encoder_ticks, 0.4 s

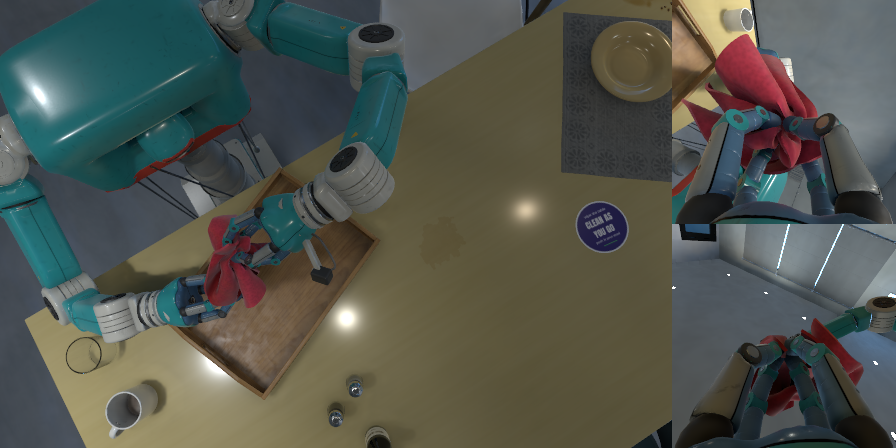R joints 54 23 -18 104 81 -39 -78, 508 6 375, 32 93 18, -87 21 45, 2, tips 0 -6 124, 7 0 124, 0 9 127, -9 0 126. L joints 102 52 -56 71 -33 73 2, 475 57 468, -8 -90 -44, 67 -37 64, 9, tips 0 8 121, 13 0 119, 0 -14 122, -14 0 123. Torso joints 562. Camera 603 154 1106, -14 7 -99, 52 85 -1
2664,2314,1844,3235,2966,1608,1162,2,0,-6,124,7,0,124,0,9,127,-9,0,126,3208,2644,1412,2854,1668,2877,2069,9,0,8,121,13,0,119,0,-14,122,-14,0,123,562

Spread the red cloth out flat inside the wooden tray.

2711,2396,1802,3252,2914,1620,886,0,0,23,100,-31,0,87,0,-36,84,34,0,84,3198,2667,1407,2882,1653,2834,2088,0,0,-14,103,-16,0,97,0,21,94,22,0,92,562
